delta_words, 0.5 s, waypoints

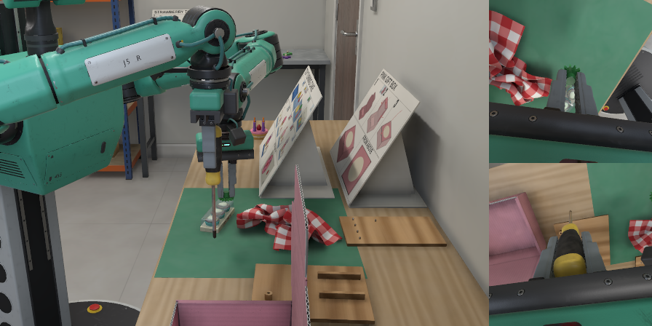R -58 315 917, 0 100 0, 9 1 100, 29. L -42 451 1101, 1 100 1, -99 1 -13, 12. Base. Camera 582, 0 34 94, 100 1 0

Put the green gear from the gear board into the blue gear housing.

R near 1 close 28 L right 0 close 12 B427629483
